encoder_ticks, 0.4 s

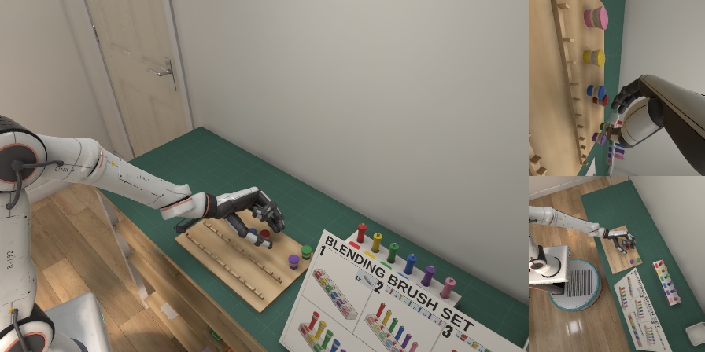R joints -21 16 127 -133 41 68, 665 68 72, 46 -66 -59, 82 58 0, 46, tips 21 33 177, 34 100 178, 9 100 178, -14 57 94, -30 56 84. Torso joints 450. Camera 307 -573 856, 37 69 -62, 86 -50 -4
1804,2227,3496,536,2511,2824,46,21,33,177,34,100,178,9,100,178,-14,57,94,-30,56,84,450

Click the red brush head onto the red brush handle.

1800,2270,3480,513,2532,2848,46,21,33,177,34,100,178,9,100,178,-14,57,93,-30,56,84,450
